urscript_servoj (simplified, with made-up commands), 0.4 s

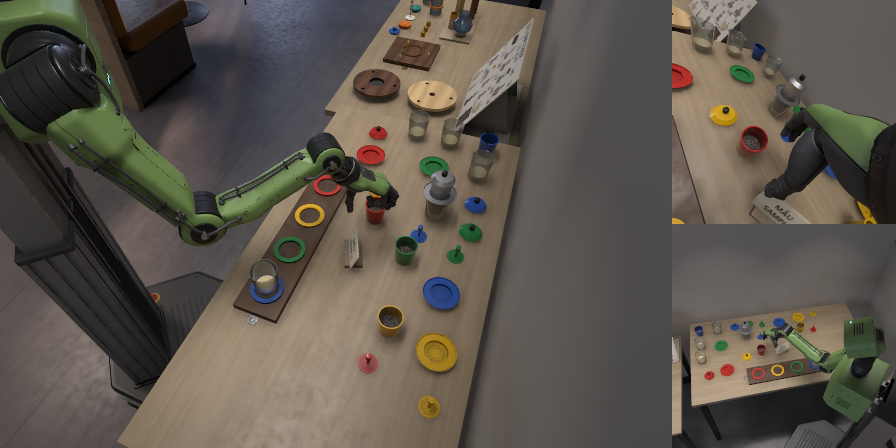R joints 20 7 94 -77 11, 588 -220 109, 0 0 -100, 98 -20 0, 75, tips 15 2 124, 24 92 125, 6 92 125, -10 40 66. Torso joints 785. Base. Camera 248 -851 900, 24 59 -77, 93 -38 0
servoj([0.3406, 0.1259, 1.6351, -1.3434, 0.1982])
rq_move(56)
set_thumb([0.015, 0.002, 0.124])
set_index([0.024, 0.092, 0.125])
set_middle([0.006, 0.092, 0.125])
set_ring([-0.010, 0.040, 0.066])
set_torso([0.785])
set_base([0.000, 0.000, 0.0000])

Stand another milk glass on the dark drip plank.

servoj([0.3387, 0.1239, 1.6421, -1.3473, 0.1975])
rq_move(55)
set_thumb([0.015, 0.001, 0.124])
set_middle([0.006, 0.093, 0.125])
set_ring([-0.010, 0.041, 0.066])
set_base([0.092, 0.010, 0.2366])
